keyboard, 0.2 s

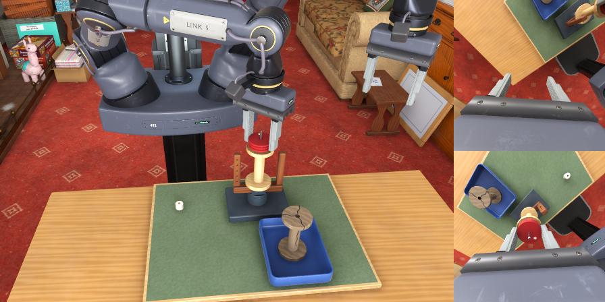R 70 441 631, 0 100 0, -81 0 58, 48. L 319 348 664, 0 100 0, -80 0 60, 76. Base. Camera 642, 0 60 80, 100 0 0

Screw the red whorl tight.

R> e23 x10
